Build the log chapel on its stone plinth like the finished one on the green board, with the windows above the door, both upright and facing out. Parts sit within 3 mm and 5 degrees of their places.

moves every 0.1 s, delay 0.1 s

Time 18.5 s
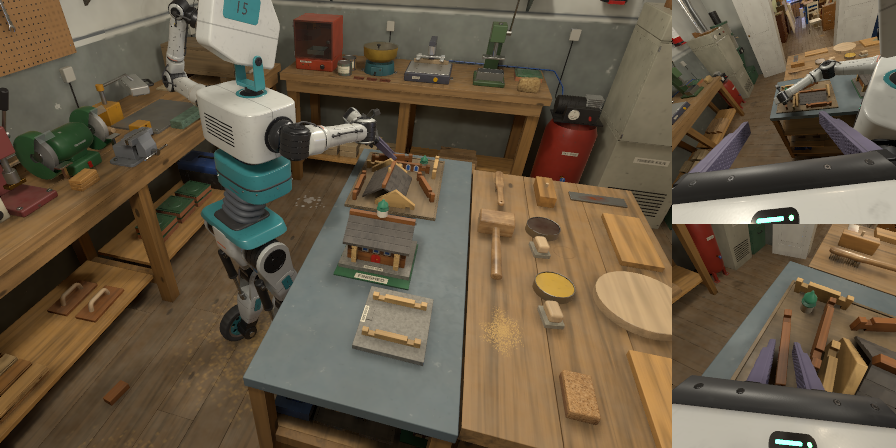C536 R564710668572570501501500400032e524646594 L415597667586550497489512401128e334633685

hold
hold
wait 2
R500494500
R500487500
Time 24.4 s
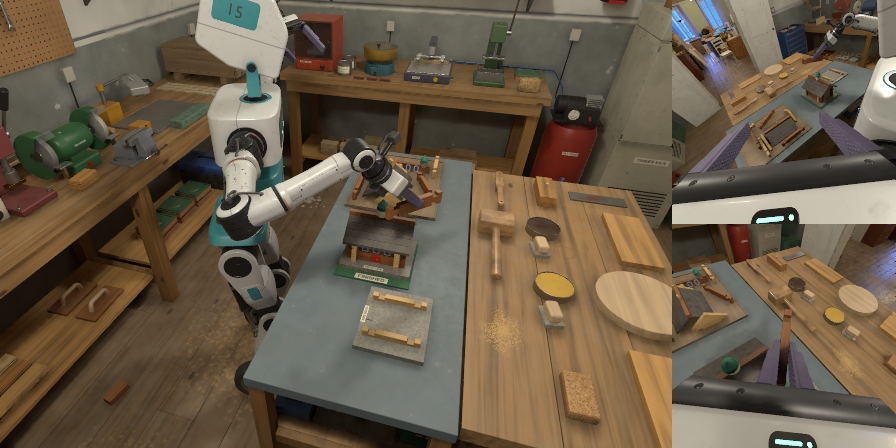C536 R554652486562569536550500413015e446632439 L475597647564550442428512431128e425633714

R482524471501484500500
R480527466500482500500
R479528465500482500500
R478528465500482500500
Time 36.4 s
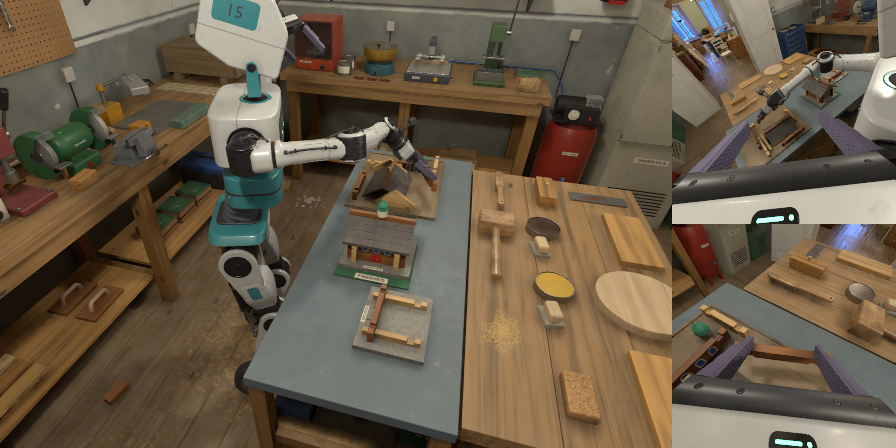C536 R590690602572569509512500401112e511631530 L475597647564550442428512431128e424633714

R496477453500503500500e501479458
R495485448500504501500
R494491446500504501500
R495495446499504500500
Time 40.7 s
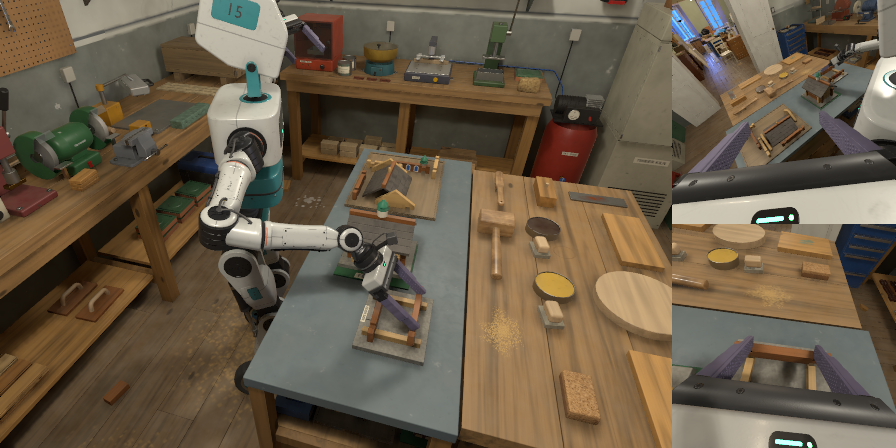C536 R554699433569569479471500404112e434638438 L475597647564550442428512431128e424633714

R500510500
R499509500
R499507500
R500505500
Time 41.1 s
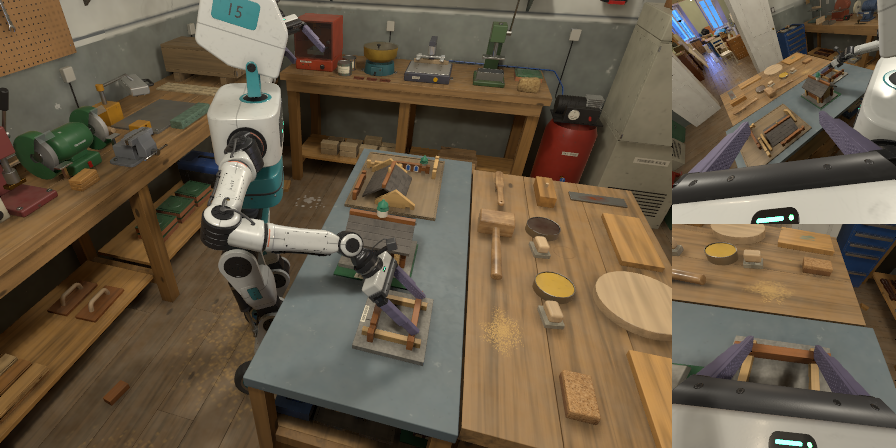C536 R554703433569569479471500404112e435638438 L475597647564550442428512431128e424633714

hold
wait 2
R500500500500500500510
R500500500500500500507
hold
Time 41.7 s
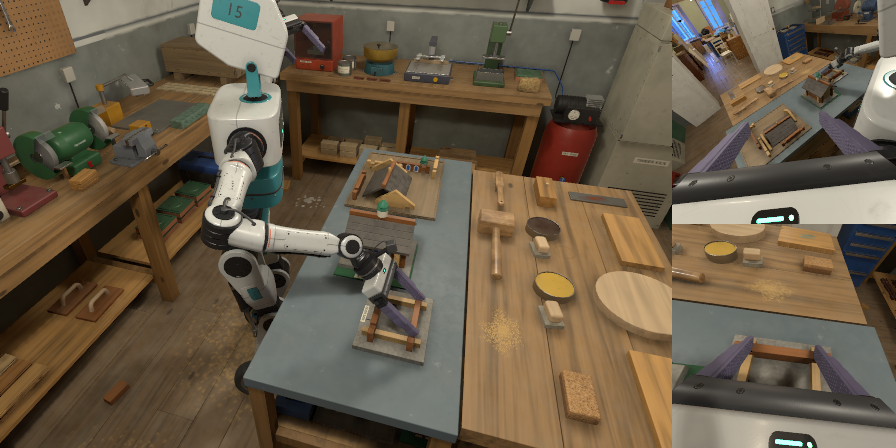C536 R554704433569569479471500404112e435637438 L475597647564550442428512431128e424633714

hold
hold
hold
R500495500
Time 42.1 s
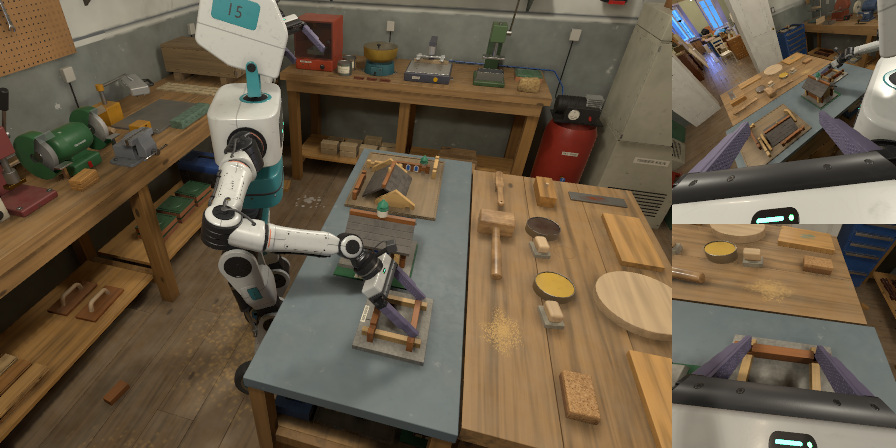C536 R554704433569569479471500404119e435637438 L475597647564550442428512431128e424633714

R500488501
R502480503
R506475505500498500482
R516475515500493499500
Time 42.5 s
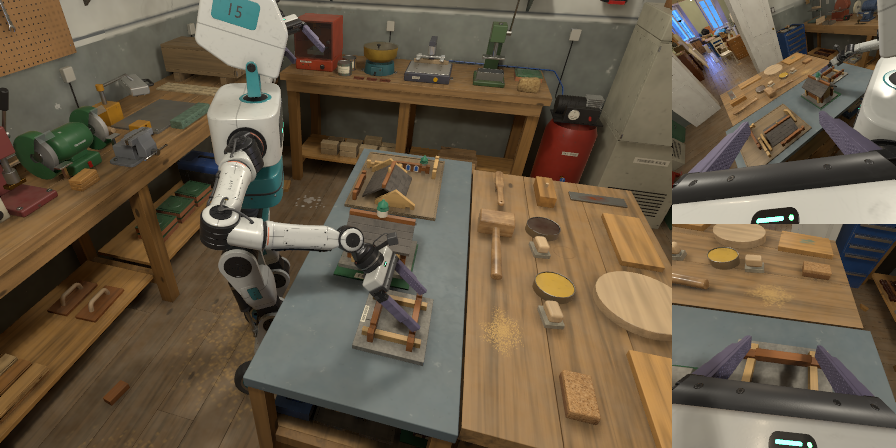C536 R554698434569569480472500404119e434637438 L475597647564550442428512431128e424633714

R527480525500489499460
R534486533500486499460
R537490537500484498460
R538492538500483498460
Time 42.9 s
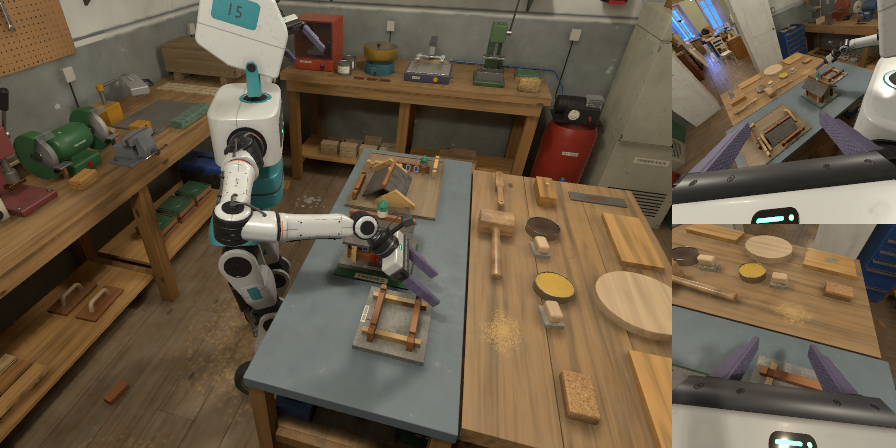C536 R567690445573568492489501401081e442635438 L475597647564550442428512431128e424633714

R538492537500483498460
R536493535500484498460
R532493533500486498460e532490511
R526494527500488499475
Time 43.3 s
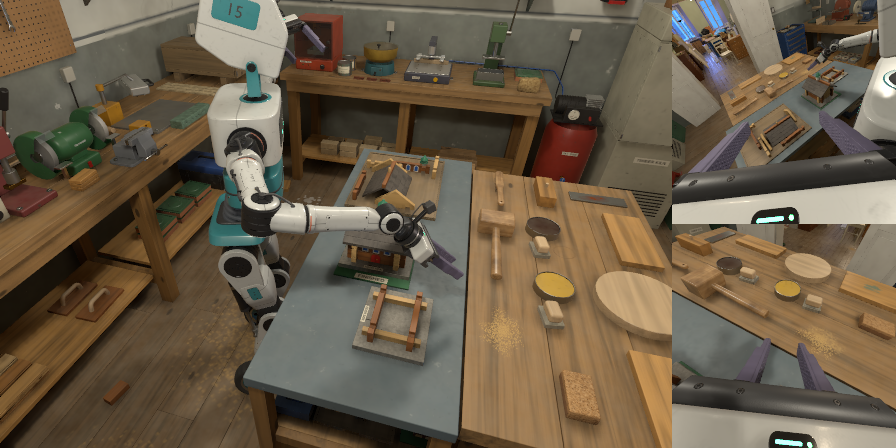C536 R583687462574566511514501401040e458631442 L475597647564550442428512431128e424633714

R521494521500491499500
R513498514500494499500
R508499509500496499500
hold
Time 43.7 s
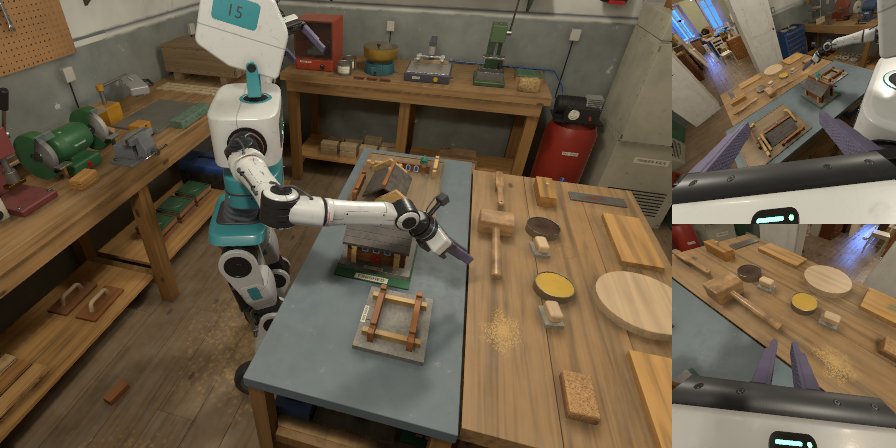C536 R591685470573565520526500403024e468629446 L475597647564550442428512431128e424633714

R501499501
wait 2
B500500501
B500500506
B500500515
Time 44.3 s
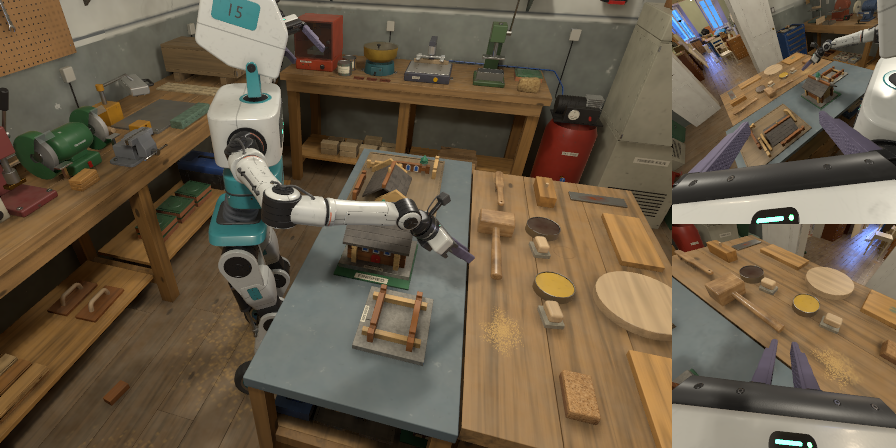C536 R591685471573565521527500404024e469629446 L475597647564550442428512431128e424633714

B500500525
R500500501 B500500536
R501500502 L499500501 B500500546
B500500554
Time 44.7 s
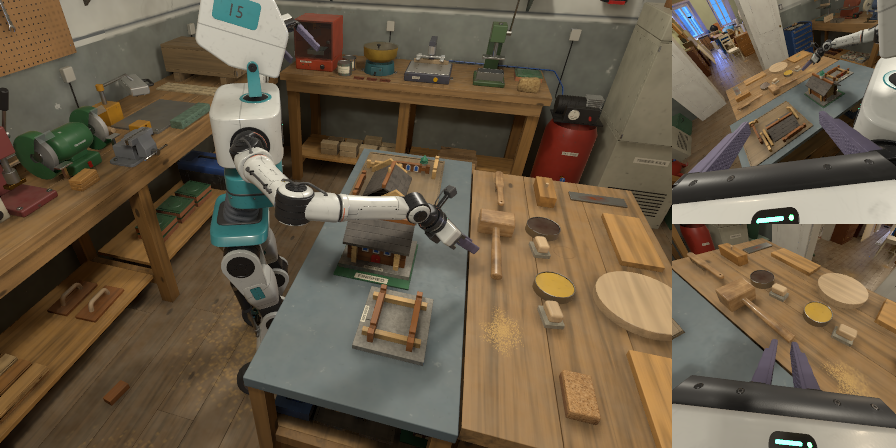C536 R599685483571565526534500406024e478629450 L470597651568550447433512426128e414633714

B500500561
R500500500 B500500567
B500500572
B500500576
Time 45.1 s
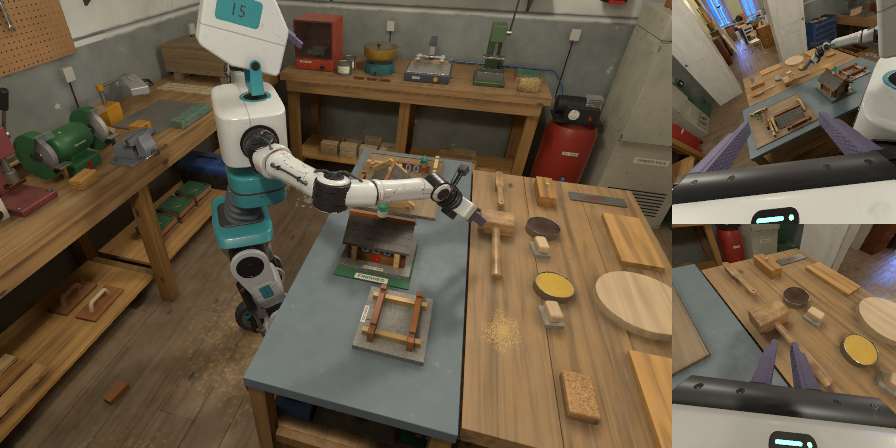C536 R612685519565565539551500414024e500629464 L455597659577550460448512415128e388633711

R500500501 B500500578
B500500578
B500500577
B500500574
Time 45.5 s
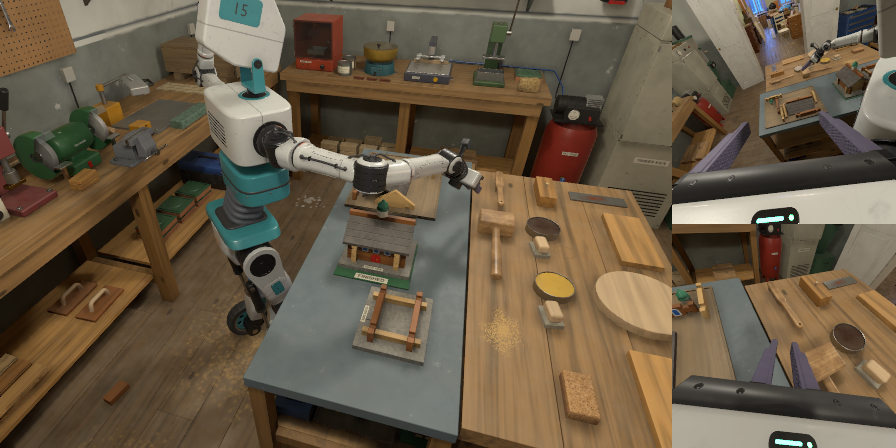C536 R620685567554565553570500428024e524629486 L434597665584550479470512405128e357633700

B500500570
B500500565
R500500499 B500500559
B500500551
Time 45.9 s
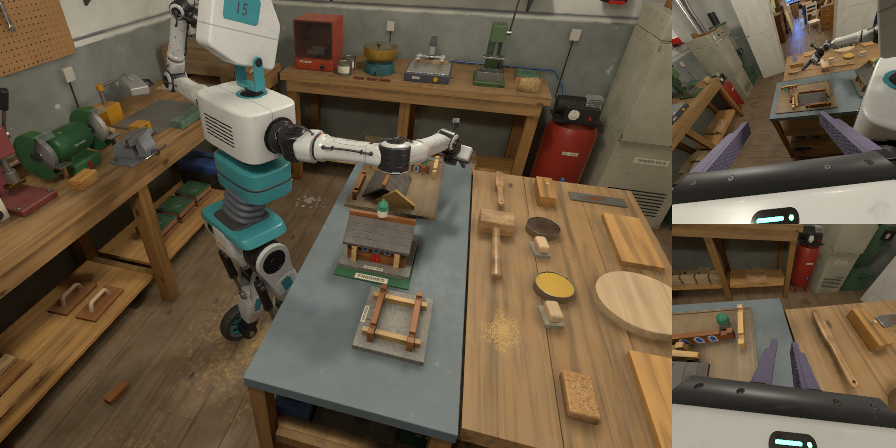C536 R617685611541565563584500445024e541629512 L414597667586550498491512401128e331633684

B500500542
R500500499 B500500532
R501500498 B500500522
L501500500 B500500512
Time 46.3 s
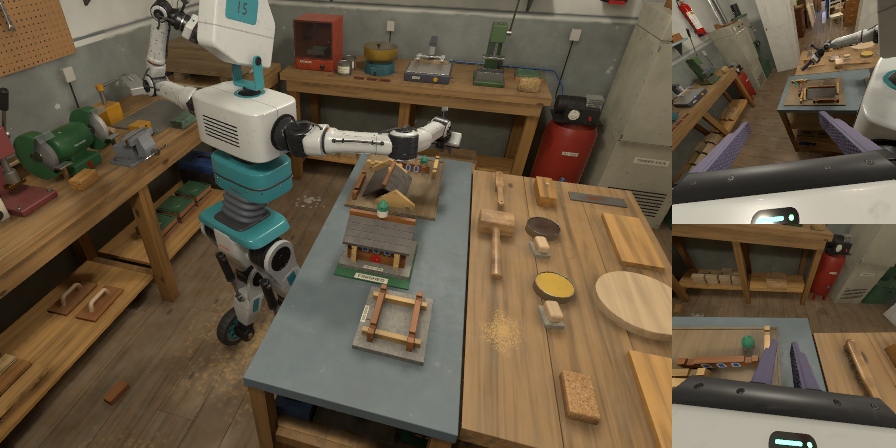C536 R611685637533565568590500457024e548629529 L401597665586550510504512401128e318633671

R501500498
L501500500
hold
hold
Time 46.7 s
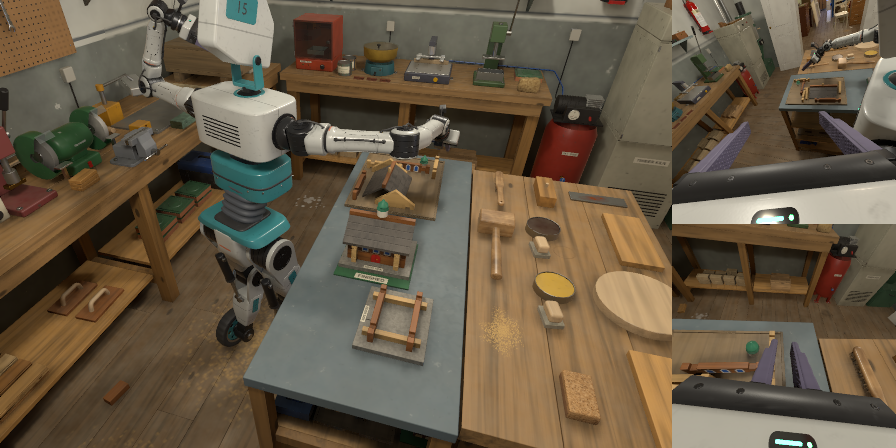C536 R610685640531565569591500459024e549629531 L400597665586550512506512401128e316633669

hold
R500503504500499500500
R499507510500497500500
R498513519500494500500
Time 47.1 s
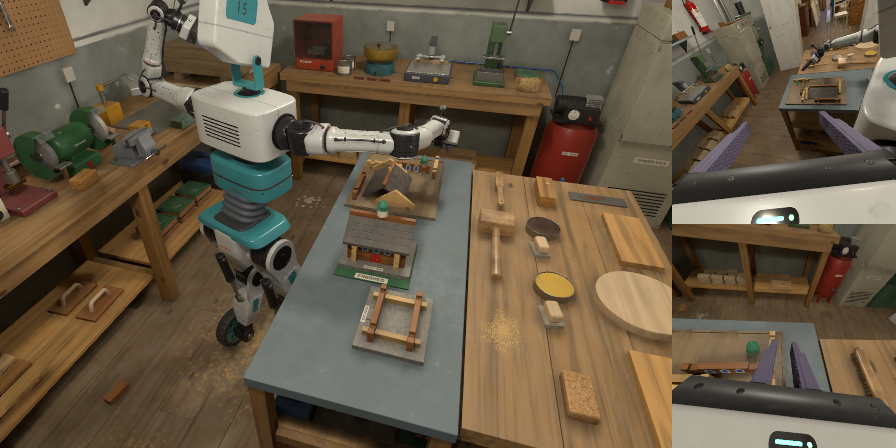C536 R610686641530565569592500460024e549629531 L400597665586550512506512401128e316633669

R497518526501491499500
R497520525501492499500
R497520519500494500500
R498515510
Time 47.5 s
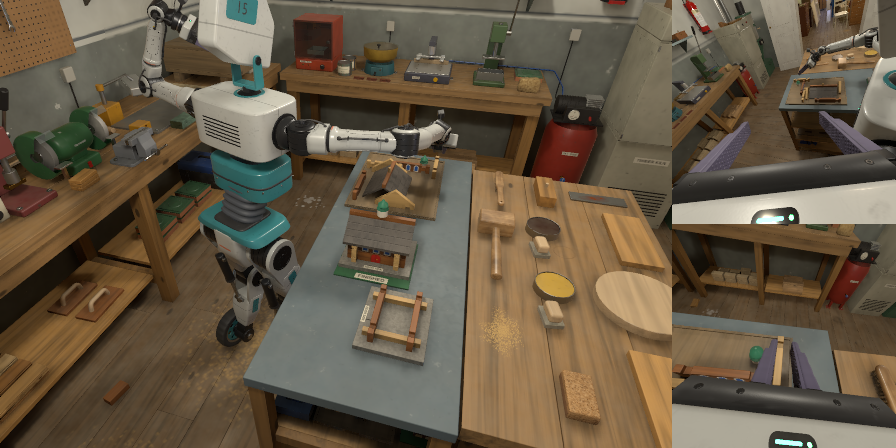C536 R608693652523565573596500471024e551633541 L400597665586550512506512401128e316633669

R500511503500499500500
R501505500
hold
hold
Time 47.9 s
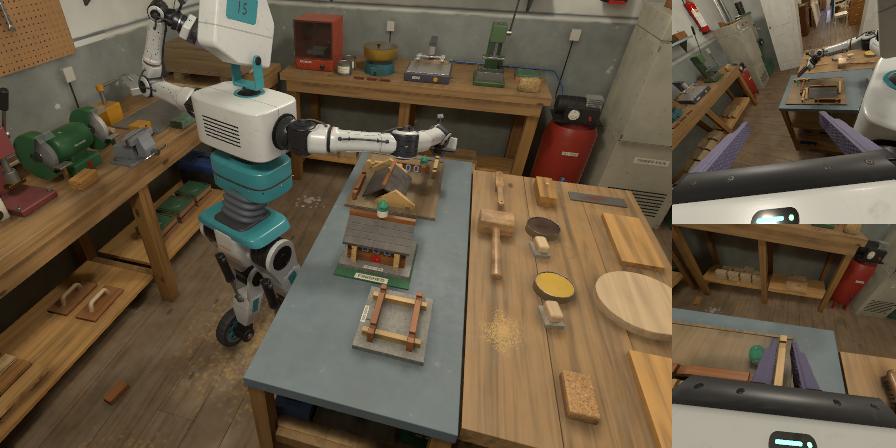C536 R608697653521565573596500472024e551636544 L400597665586550512506512401128e316633669

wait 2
R500503502
R501508505
R501515507
R501520508
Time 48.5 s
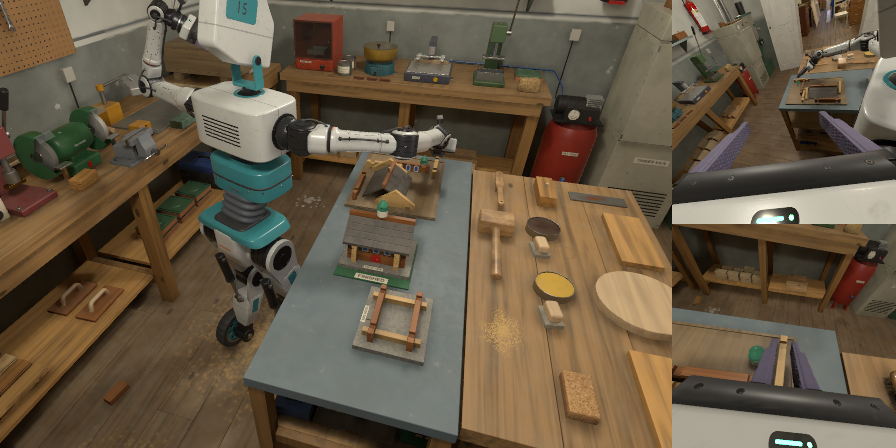C536 R608700655521565573596500472024e552637546 L400597665586550512506512401128e316633669

R501521505
R501518502
R500513500501500500500
R500509499
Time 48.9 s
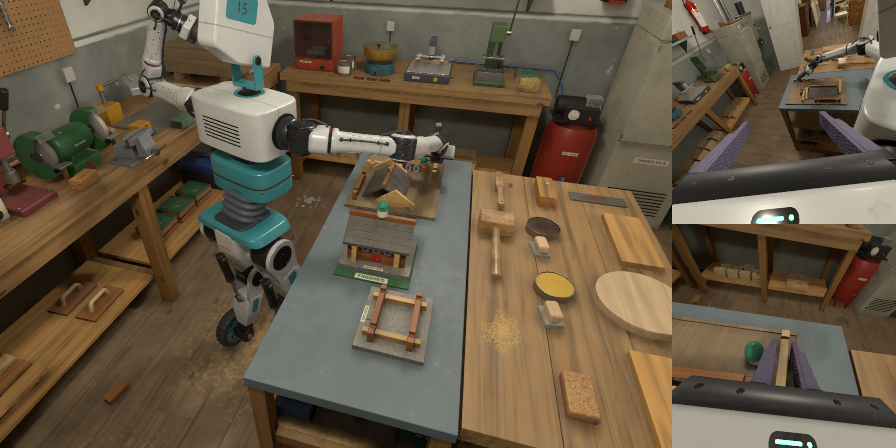C536 R609708657521565573596500472024e551641550 L400597665586550512506512401128e316633669

hold
R500501500
hold
R500500500500500500476
R500500500
hold
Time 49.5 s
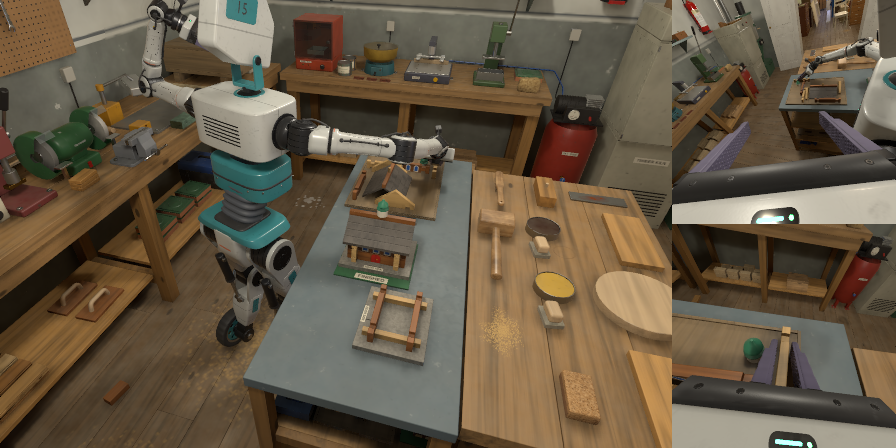C536 R609710656521564574596500473024e551643550 L400597665586550512506512401128e316633669

hold
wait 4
R500495500
R500489500
R500478499
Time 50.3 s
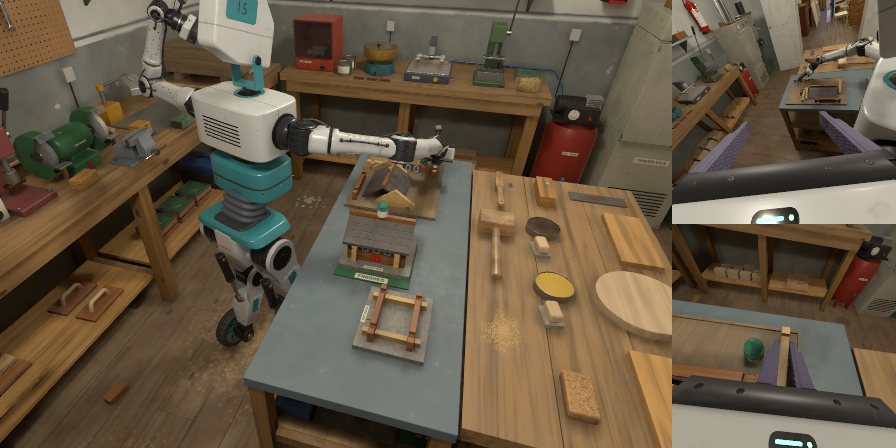C536 R609709656521564574596500472015e551643550 L400597665586550512506512401128e316633669

R500468498500501500500
R499462492500505500500
R499461486500509500500e498469479
R500462481500512500500
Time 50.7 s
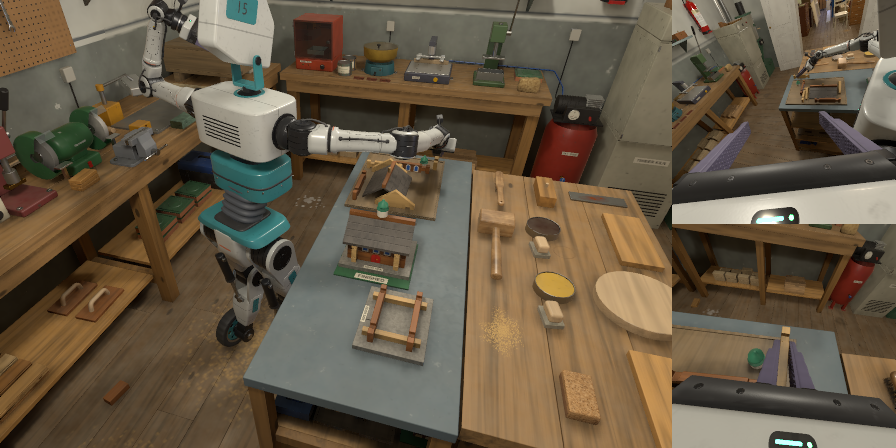C536 R609697655524564573595500469015e552635545 L400597665586550512506512401128e316633669

R500466479500514500500
R499472481500512500500
R500477485500510500500
R500485490500507501500
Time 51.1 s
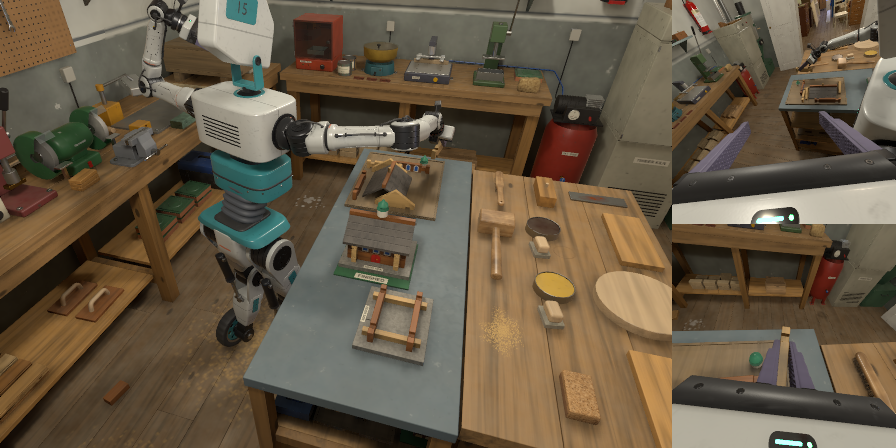C536 R608682646537564568588500452015e550624535 L400597665586550512506512401128e316633669

R500491494500504501500
hold
hold
hold
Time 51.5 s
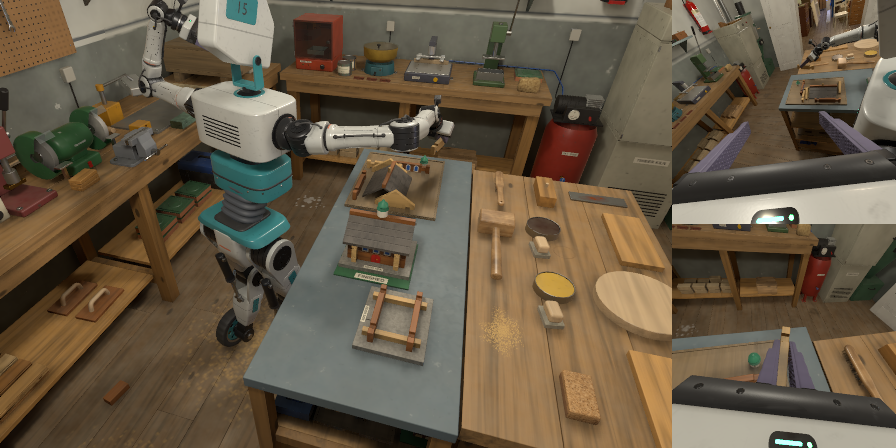C536 R608677643541564565584500446015e549623532 L400597665586550512506512401128e316633669

B500500498
B500500492
B500500484
B500500476
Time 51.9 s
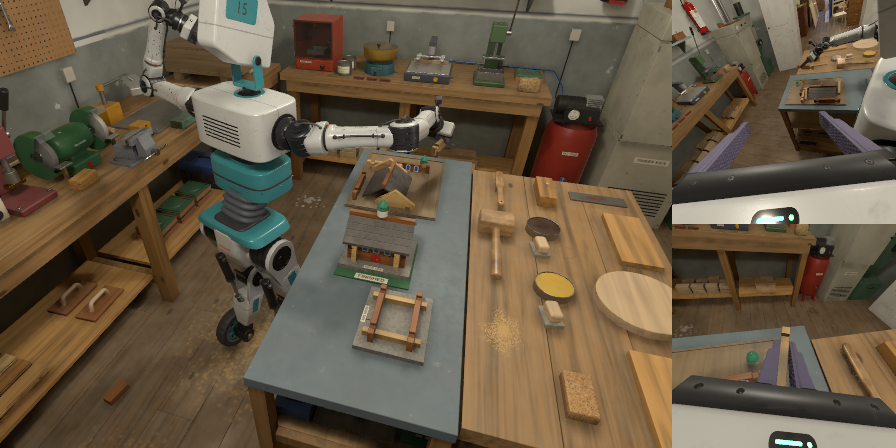C536 R609677640542564564583500445015e548623531 L401597665586550510505512401128e316633670

R500500498 L501500500 B500500468
B500500460
B500500453
B500500447
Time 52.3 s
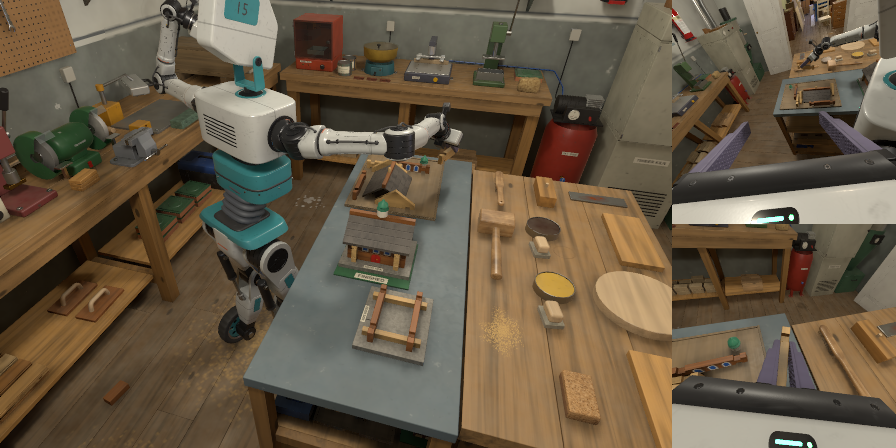C536 R615677619549564559577500436015e544623518 L411597667586550501494512401128e326632679

R501499499 B500500441
R501500499500501500500 B500500435
R500500499 B500500430
B500500427
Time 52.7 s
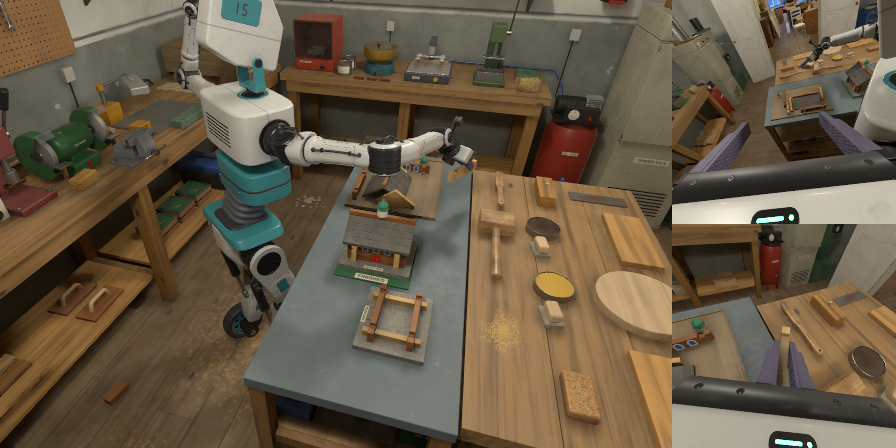C536 R620677581560564549563500422015e531623496 L429597666585550485475512404128e346632694

B500500424
B500500421
L501500500 B500500419
B500500419
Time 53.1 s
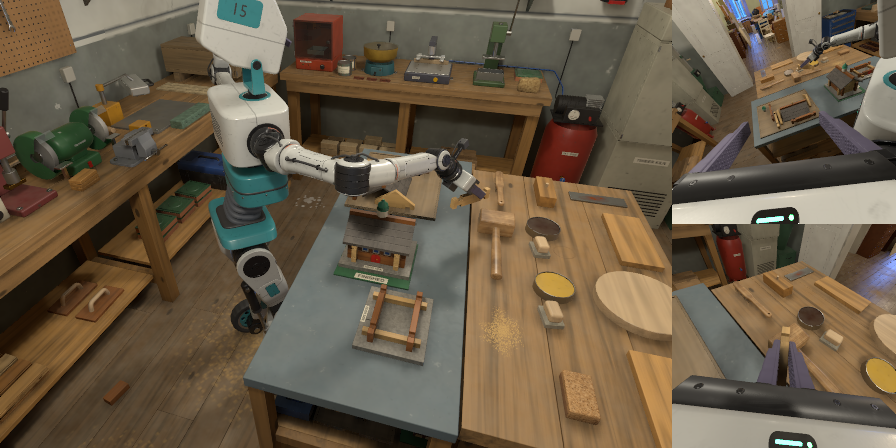C536 R616677532569564533543500410015e510624472 L450597661579550465453512412128e376632707

B500500419
B500500420
L499500500 B500500422
B500500425
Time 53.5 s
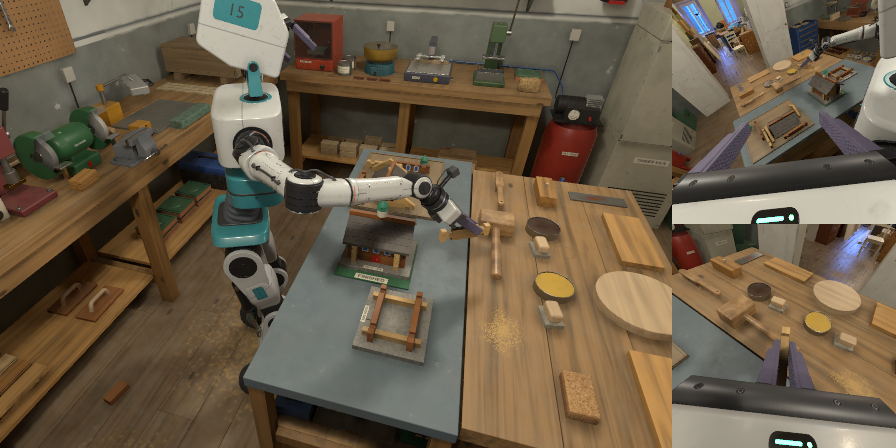C536 R599677485575564515519500402015e481624452 L470597650568551446433512427128e410632713

B500500428
B500500432
B500500438
B500500444
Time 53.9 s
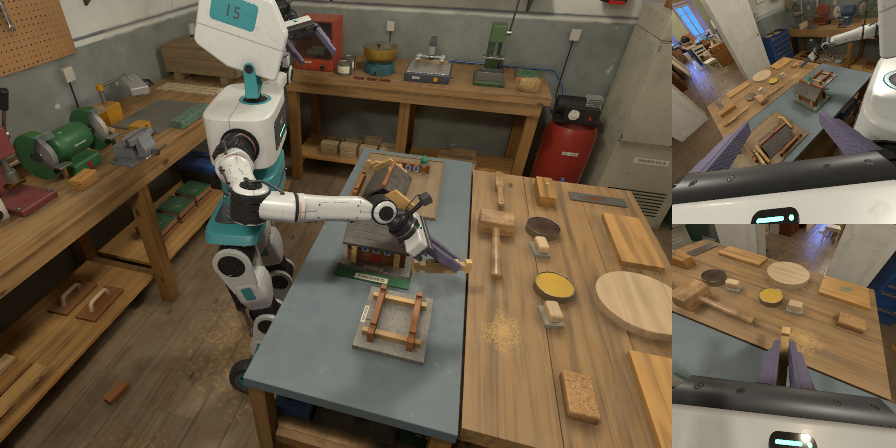C536 R575677448577564498497500400015e452624441 L485597637554551433419512443128e441632712

B500500450
B500500456
R501500501 B500500463
B500500471
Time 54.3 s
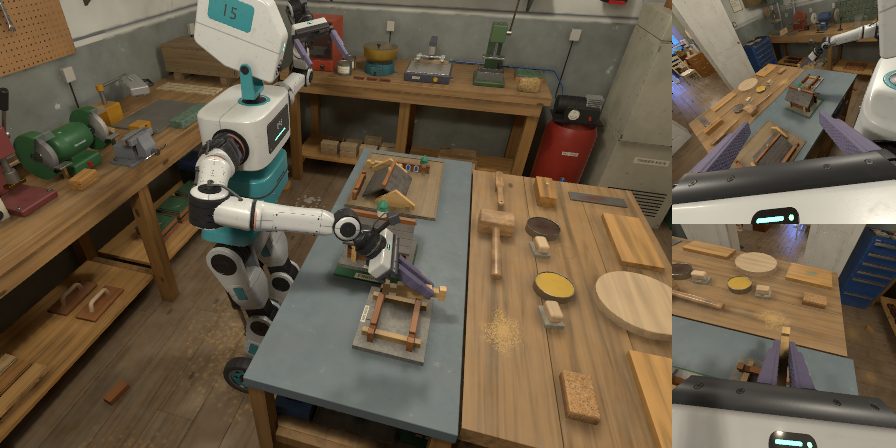C536 R555677426576564487483500402015e431624438 L494597627544551426411512456128e462632707

L499500501 B500500480
B500500488
R501499501
hold
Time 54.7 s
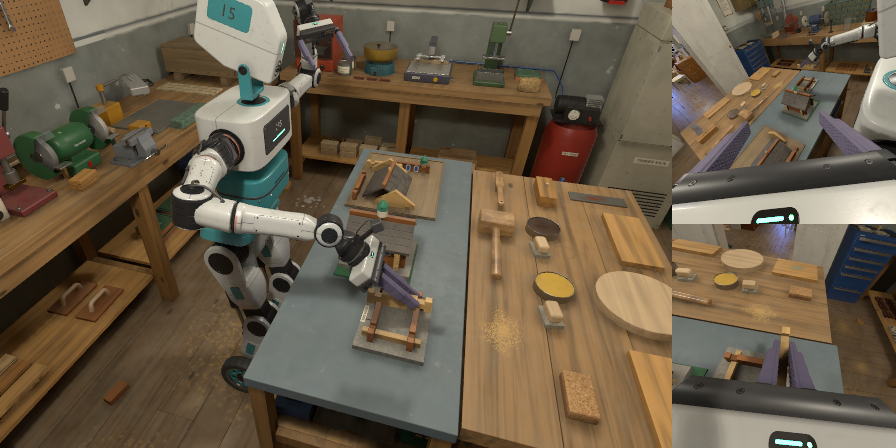C536 R546677419575564483477500403015e422623437 L496597622540550423409512460128e471633703

R501500500
hold
hold
R500501500
R499505500500501500500
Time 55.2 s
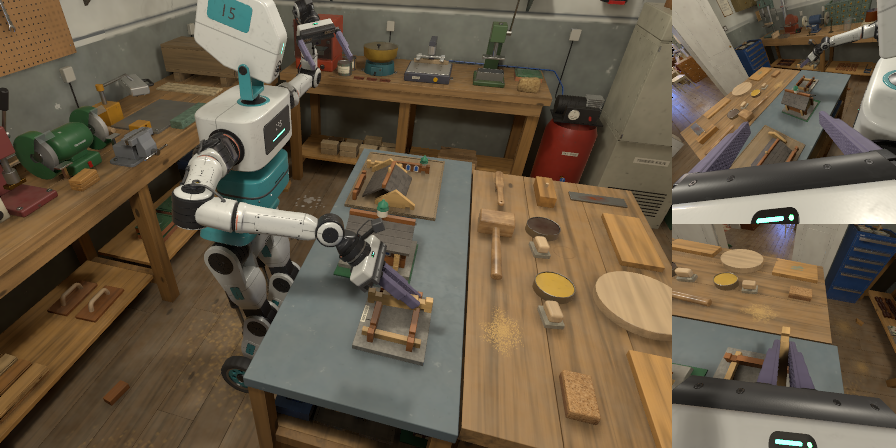C536 R547677419575564483477500403015e422623437 L496597623540550424409512460128e471633703

R497511500500502500500
R495522499500503499500
R494531498500504499500
R495532499
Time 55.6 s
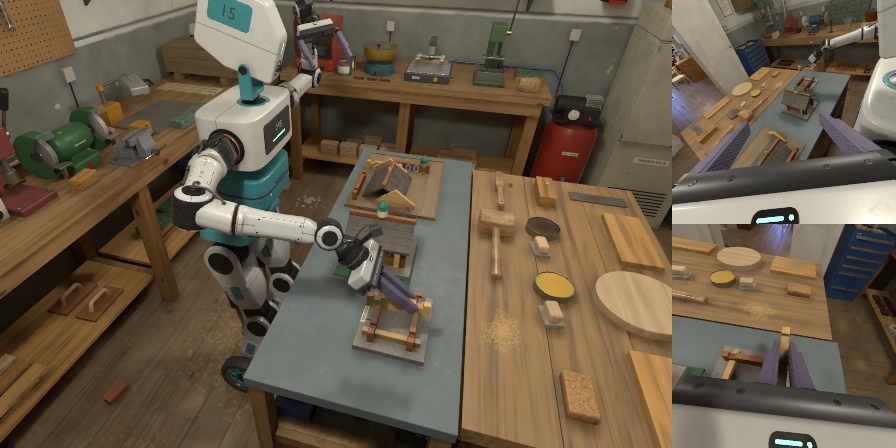C536 R546682419575564480475500403015e422625437 L496597623540550423409512460128e471633703

R497528500501502500500
R498520500
R499512500
R500505500
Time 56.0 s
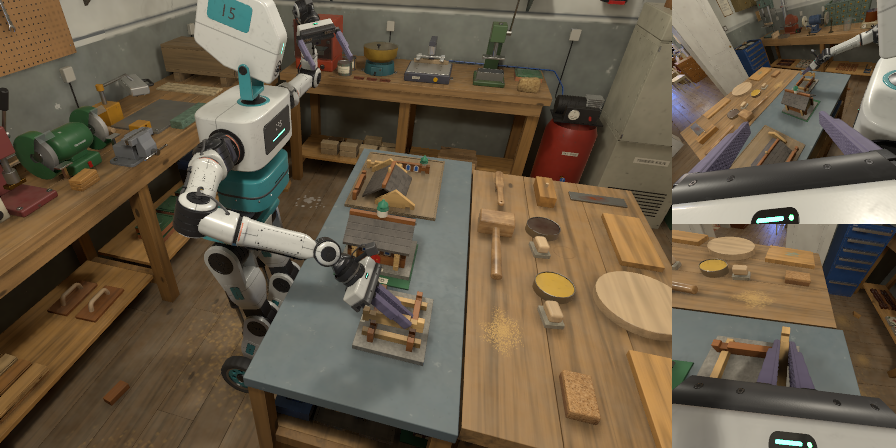C536 R544695419574563479471501404015e423629437 L496597623540550423409512460128e471633703

hold
hold
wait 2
R500504500
R500508499500500501500
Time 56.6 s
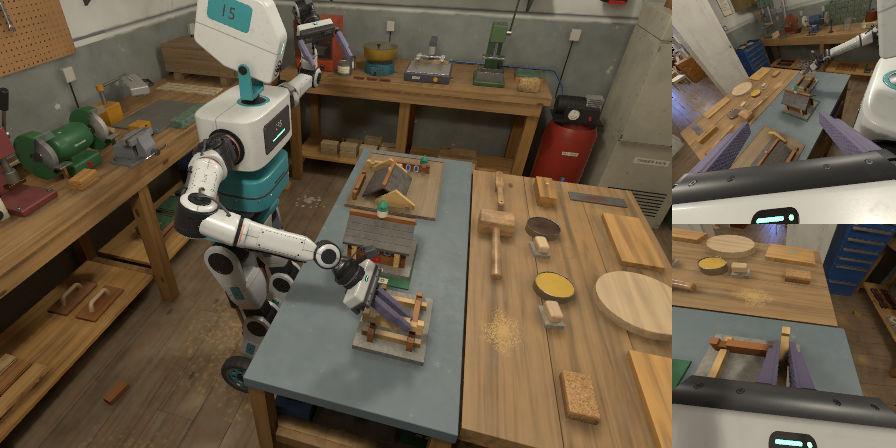C536 R544696419574563479471501404015e423629437 L496597623540550423409512460128e471633703

R500510499
R500510500
R500510500
R500509500
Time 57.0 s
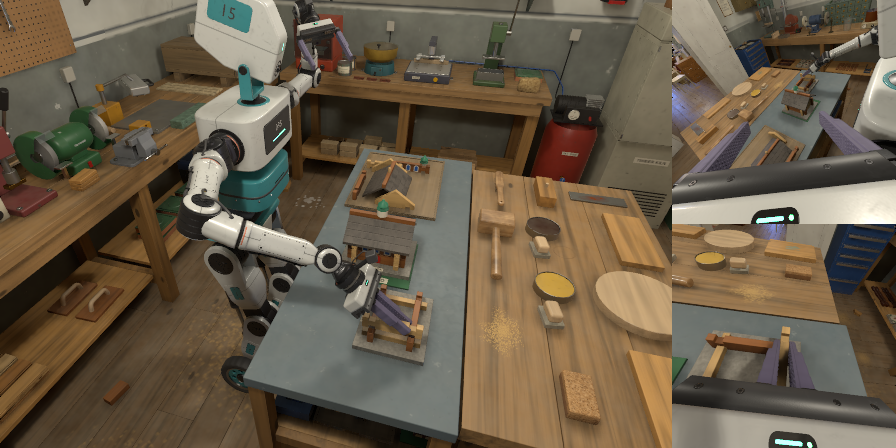C536 R544700418574564479471501404015e424630437 L496597623540550423409512460128e471633703

R500507500
R500505500
hold
R500501500
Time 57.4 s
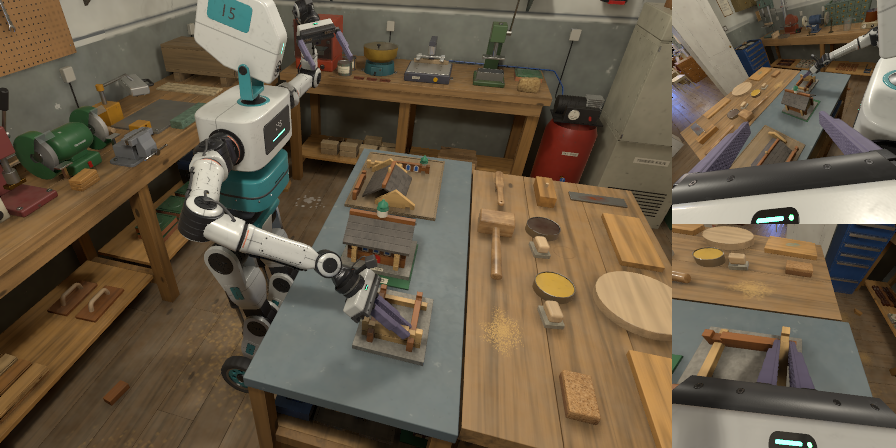C536 R544703418574564479471501404015e425631437 L496597623540550423409512460128e471633703

hold
hold
R500500500500500500521
hold
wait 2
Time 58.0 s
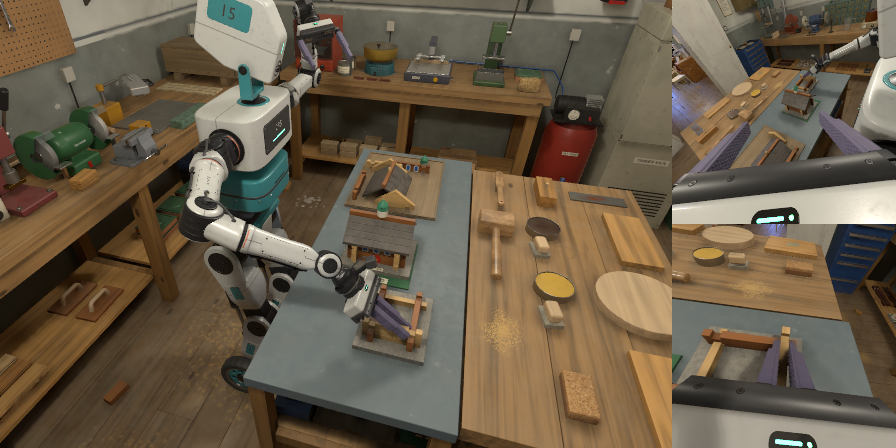C536 R544703418574564479471501404030e425631437 L496597623540550423409512460128e471633703

hold
hold
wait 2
R500494500 L503504502500501500500
R500487500 L508508504501503501500
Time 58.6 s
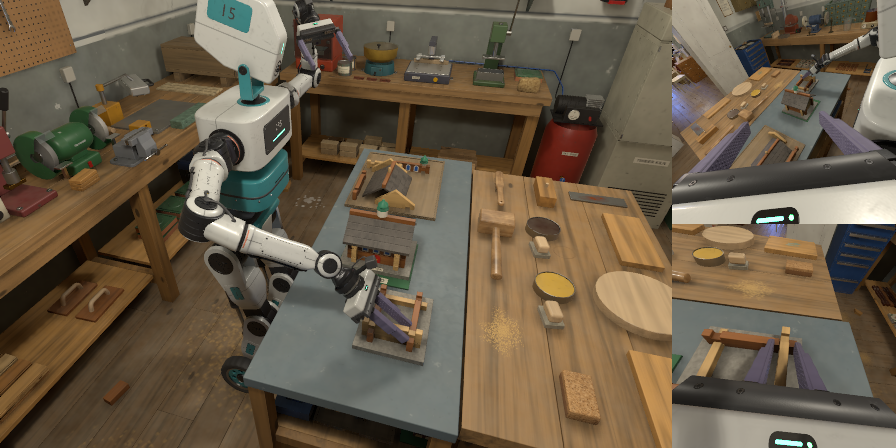C536 R544702418574564479471501404036e425631437 L497598623540550423409512461128e472633703

R499475500500501500500 L516515507501506502500
R497465499500502500500 L522522510502508503500
R491460498499506500500 L528529513503510503500
R484458497499511499500 L532532515504511503500
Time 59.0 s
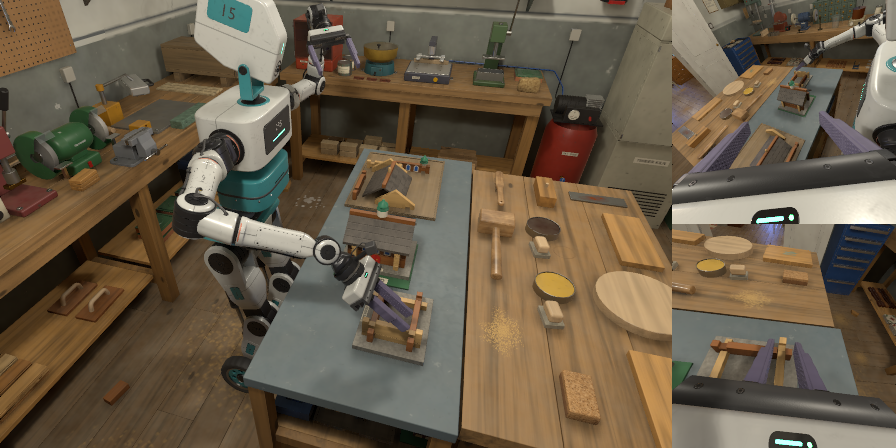C536 R543691418573564476469501405036e422629437 L504605626530553421405510470128e475639701

R479460496499514499500 L534534517504511503500
R477463496499515499500 L534534517504511503492
R479469496499514499500 L535534517504511502500
R483477496500511499500 L534534516505511502484e491489506
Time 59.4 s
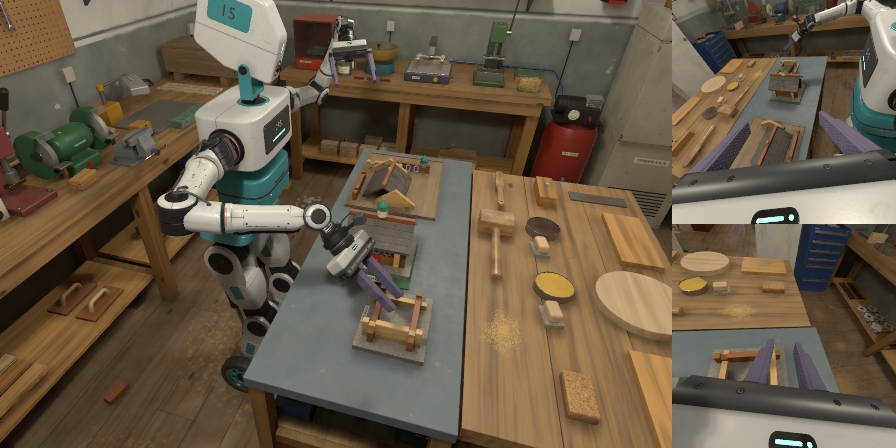C536 R534674417568562461450500413036e414627436 L519620634513558420401506489128e479648699

R489486497500507500500 L532532515505511502500e487473510
R494491499499504500500 L529529515504510502482e485457511
R497496500500503500500 L527526514504508501500
L526524514504507500500
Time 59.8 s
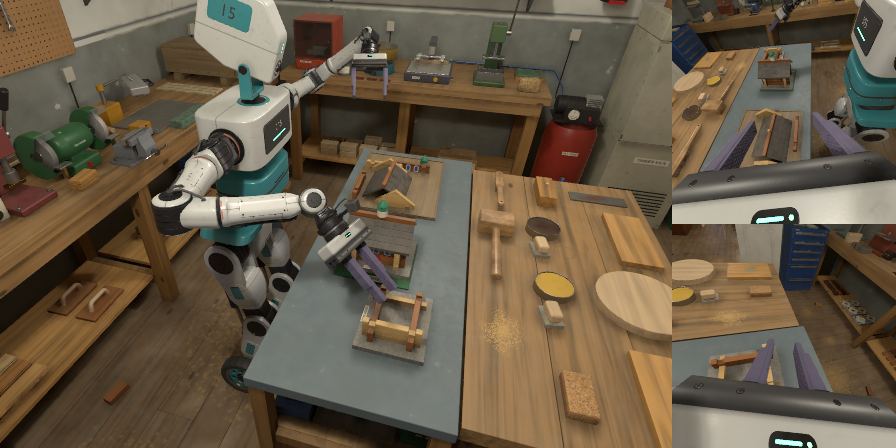C536 R529668416564561454441500419036e412627436 L532634640497563422400502506105e474637702

R500500500500500500500 L525523513503506500493e503433487
L526530511503507500500e520458481
L526539511504508499491
L522546511504507500500
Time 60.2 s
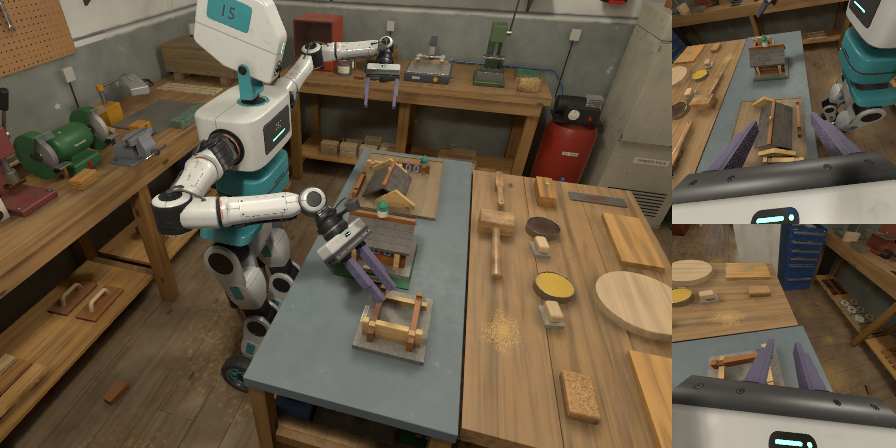C536 R529667415564562453441500419036e412627436 L543647646487566426402501518089e475610698

L518549509503505500500
L513551506502503500500
L510552505501502500500
L507550504501502500500
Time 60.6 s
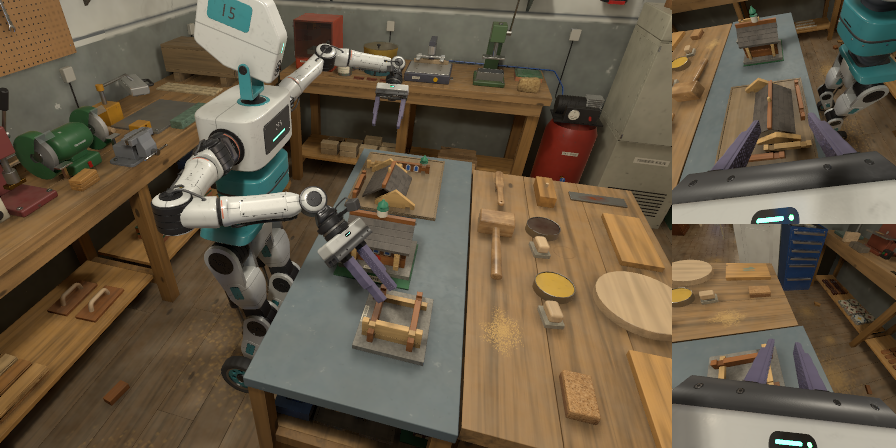C536 R529667416564562453441500419036e412627436 L550669649481569430403500526089e488610691

L505548503
L503541501501500499500
L501533501
L500523500
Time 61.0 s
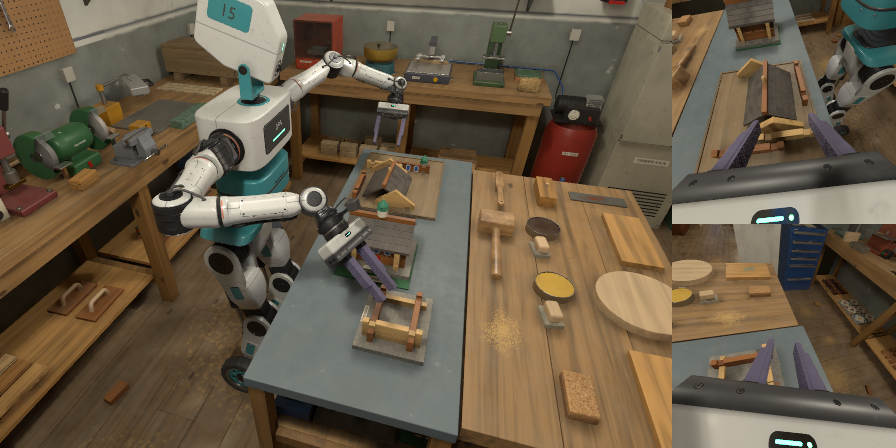C536 R529667416564562453441500419036e412627436 L552688650480569431404500527089e495617688

L500514500
L500507500
hold
hold
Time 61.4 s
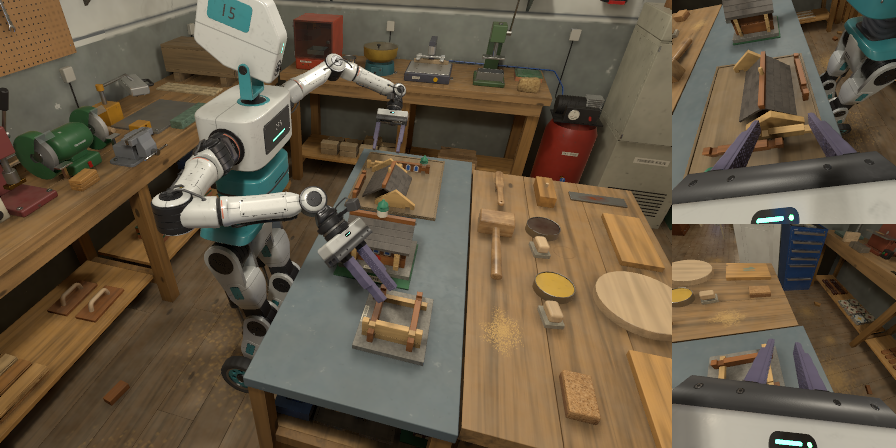C536 R529667416564562453441500419036e412627436 L552694650480569431404500527089e496619688

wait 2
L500503498
L499508496
L498514494
L498519494
